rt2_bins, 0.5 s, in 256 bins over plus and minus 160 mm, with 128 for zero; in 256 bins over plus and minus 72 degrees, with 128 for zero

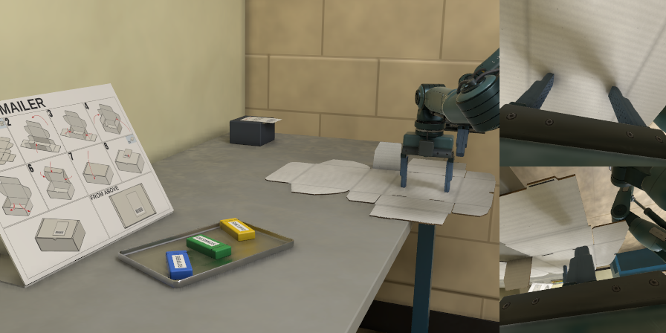R 315 -261 52, 7 66 -75, -100 10 -1, 0. L 397 -27 15, 1 0 -100, -100 9 -1, 89. Base. Camera 374 1491 416, 28 -93 -24, -96 -29 0

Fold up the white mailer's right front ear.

0 82 123 83 128 128 127 254 128 128 128 128 128 128 47 128 128 128
